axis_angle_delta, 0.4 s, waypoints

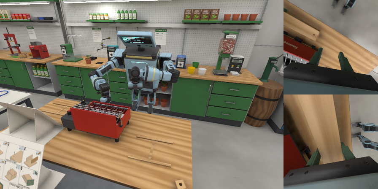R 498 -196 899, 0 -1 -100, -100 -1 0, 60. L 480 78 1056, 1 0 -100, -29 96 -1, 52. Base. Camera 1474 423 1615, -85 -25 -46, -28 96 0

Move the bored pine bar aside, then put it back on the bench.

right position: 0.0 0.0 -1.2; rotation: 0.54 -0.47 -0.69 0.7; gripper: 7.2
left position: 0.0 0.0 0.0
base: 0.0 0.0 0.0
